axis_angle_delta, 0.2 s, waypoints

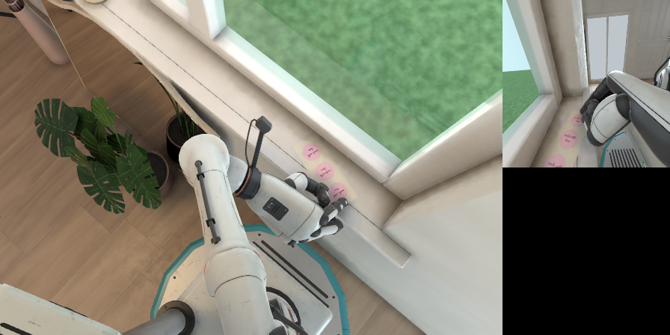R 356 52 14, 59 -41 -69, -31 -91 28, 0, tips 30 63 114, 24 71 178, 9 62 106, -14 57 94, -32 55 85. Camera 149 89 915, 16 16 -98, 65 -76 -2

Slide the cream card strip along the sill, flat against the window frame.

position: 1.0 2.8 -0.2; rotation: -0.15 0.17 0.97 6.7; thumb: 0.0 0.0 0.0; index: 0.1 -0.8 -0.3; middle: 0.0 0.0 0.0; ring: 0.0 0.0 0.0; little: 0.1 0.0 0.0
